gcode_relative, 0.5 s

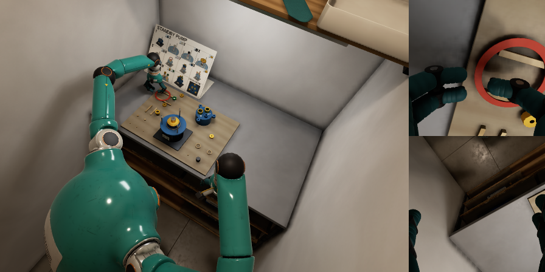R 325 -180 358, 0 0 -100, 0 100 0, 126, tips 0 -75 146, 12 74 147, -12 74 147. L 453 646 34, 1 -1 -100, 69 -73 1, 20, tips 0 20 130, 12 -18 130, -12 -18 130. Base. Camera 72 -377 1145, 36 45 -82, 87 -49 11

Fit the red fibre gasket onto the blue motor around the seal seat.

T2 G91 G1 X0.1 Y-0.3 Z-14.6 A0.0 B0.0 C0.0 S18.1
T2 M100 (thumb) 0.0 -2.7 -0.1
T2 M100 (index) 0.0 2.8 0.0
T2 M100 (middle) 0.0 2.8 0.0
